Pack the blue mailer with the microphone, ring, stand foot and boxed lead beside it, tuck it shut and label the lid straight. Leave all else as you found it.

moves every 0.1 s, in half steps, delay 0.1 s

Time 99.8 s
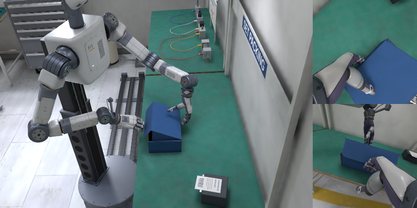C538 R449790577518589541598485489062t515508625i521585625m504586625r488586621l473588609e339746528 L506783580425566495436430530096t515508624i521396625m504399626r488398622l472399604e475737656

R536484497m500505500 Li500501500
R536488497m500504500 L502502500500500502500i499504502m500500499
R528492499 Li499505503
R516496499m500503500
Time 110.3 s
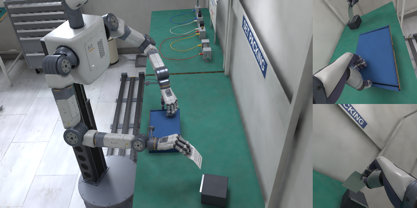C538 R515763505580557485556418489000t514541623i518550625m505551625r488547621l473549609e381754529 L492787599486599504454490588045t515483624i521424626m504423625r488422622l472421609e467729698

R478502597500492500500 Lm500497500
R478502597500492500500
R480502597500492500500
R480504597500492500500 Lm500497501
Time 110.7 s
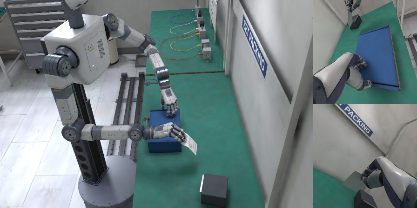C538 R511763524581557488557418492000t514541623i518550625m505551625r488547621l473549609e376757538 L492787599486599504454490588045t515483624i521424626m504423625r488422622l472421609e467729698

R480502595500492500500
R478502595502492500500
R478502597502492500500t502517493i501486494
R478502599500492500500
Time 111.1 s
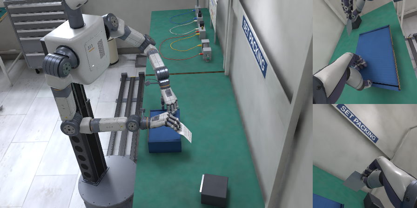C538 R506763544582558493557418495000t514541623i518550625m505551625r488547621l473549609e371757551 L492787599486599504454490588045t515483624i521424626m504423625r488422622l472421609e467729698

R480502597500492500500
R480504595500492500500
R478504595500490500500
R483502575t502519492i501489495 Lm500497502
